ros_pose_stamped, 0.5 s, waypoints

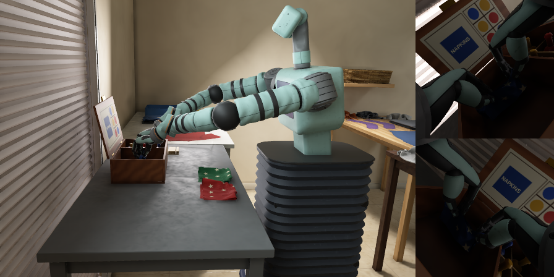R 675 -97 88, 20 23 -95, 95 19 24, 0, tips 13 30 104, 19 41 105, 3 44 103. L 676 -28 89, 20 -22 -95, -95 18 -25, 0, tips 14 -30 105, 19 -42 106, 4 -43 105. Base. Camera 516 1252 478, -8 -97 -24, -100 8 3
right_pose: {position: {x: 0.6752, y: -0.0969, z: 0.0885}, orientation: {x: 0.618, y: 0.771, z: 0.151, w: 0.006}}
right_gripper: {position: 0.0001}
right_thumb: {thumb_x: 0.0133, thumb_y: 0.0299, thumb_z: 0.1043}
right_index: {index_x: 0.0195, index_y: 0.0413, index_z: 0.1053}
right_middle: {middle_x: 0.0031, middle_y: 0.0438, middle_z: 0.1031}
left_pose: {position: {x: 0.6757, y: -0.0276, z: 0.0893}, orientation: {x: -0.621, y: 0.768, z: -0.154, w: 0.009}}
left_gripper: {position: 0.0001}
left_thumb: {thumb_x: 0.0143, thumb_y: -0.0300, thumb_z: 0.1046}
left_index: {index_x: 0.0192, index_y: -0.0423, index_z: 0.1056}
left_middle: {middle_x: 0.0045, middle_y: -0.0430, middle_z: 0.1049}
base: {forward: 0.0000, left: 0.0000, turn_left: 0.000}

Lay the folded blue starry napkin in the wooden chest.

right_pose: {position: {x: 0.6653, y: -0.0972, z: 0.0784}, orientation: {x: 0.622, y: 0.771, z: 0.136, w: -0.011}}
right_gripper: {position: 0.0000}
right_thumb: {thumb_x: 0.0147, thumb_y: 0.0488, thumb_z: 0.0966}
right_index: {index_x: 0.0153, index_y: 0.0263, index_z: 0.0979}
right_middle: {middle_x: 0.0034, middle_y: 0.0415, middle_z: 0.1019}
left_pose: {position: {x: 0.6662, y: -0.0263, z: 0.0787}, orientation: {x: -0.625, y: 0.769, z: -0.138, w: -0.009}}
left_gripper: {position: 0.0000}
left_thumb: {thumb_x: 0.0152, thumb_y: -0.0494, thumb_z: 0.0970}
left_index: {index_x: 0.0160, index_y: -0.0287, index_z: 0.0993}
left_middle: {middle_x: 0.0038, middle_y: -0.0379, middle_z: 0.1024}
base: {forward: 0.0000, left: 0.0002, turn_left: 0.000}
